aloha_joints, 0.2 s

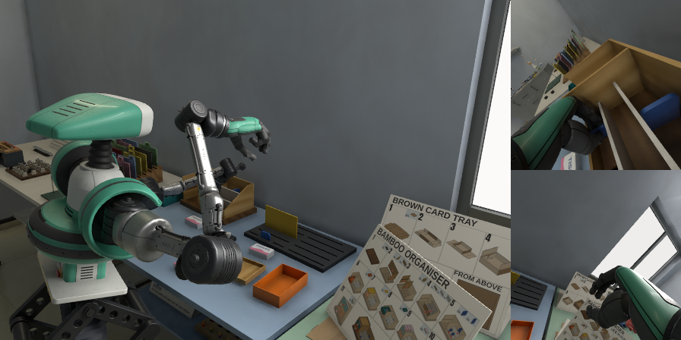R joints 88 74 -16 134 76 -98 46, 399 -268 1255, 50 0 -87, 87 1 50, 18, tips 15 30 124, 24 63 125, 7 63 125, -10 41 66, -21 39 59. L joints 59 19 -18 59 -17 -113 97, 596 412 820, -1 8 -100, 28 -96 -8, 1, tips 14 -37 124, 24 -52 125, 6 -53 125, -10 -43 56, -22 -42 51. Torso joints 205. Base. Camera -198 -1226 1605, 50 80 -33, 85 -52 1
[1.023, 0.325, -0.310, 1.022, -0.289, -1.979, 1.700, 0.01, 0.014, -0.037, 0.124, 0.024, -0.052, 0.125, 0.006, -0.053, 0.125, -0.010, -0.043, 0.056, -0.022, -0.042, 0.051, 1.544, 1.285, -0.274, 2.331, 1.326, -1.715, 0.805, 0.19, 0.015, 0.030, 0.124, 0.024, 0.063, 0.125, 0.007, 0.063, 0.125, -0.010, 0.041, 0.066, -0.021, 0.039, 0.059, 0.205, 0.000, 0.000, 0.000]

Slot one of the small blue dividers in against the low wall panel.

[1.018, 0.325, -0.310, 1.025, -0.290, -1.978, 1.703, 0.00, 0.016, -0.050, 0.119, 0.023, -0.047, 0.123, 0.006, -0.048, 0.123, -0.011, -0.043, 0.055, -0.022, -0.042, 0.051, 1.545, 1.285, -0.274, 2.331, 1.326, -1.715, 0.805, 0.19, 0.015, 0.031, 0.124, 0.024, 0.064, 0.125, 0.007, 0.063, 0.125, -0.010, 0.041, 0.066, -0.021, 0.039, 0.059, 0.205, 0.000, 0.000, 0.000]
